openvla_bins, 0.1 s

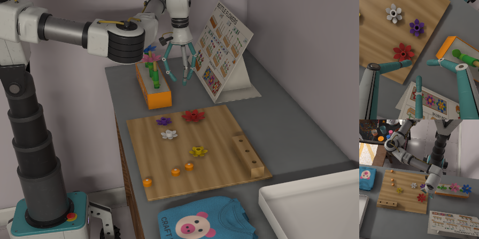R 10 -144 1729, 4 85 52, -22 -50 84, 41, tips 0 -27 200, 24 14 199, -24 13 200. Base. Camera 1709, -5 -86 -52

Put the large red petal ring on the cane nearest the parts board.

134 145 129 128 132 129 60 128 128 128 128 128 128 128 128 128 128 128 128
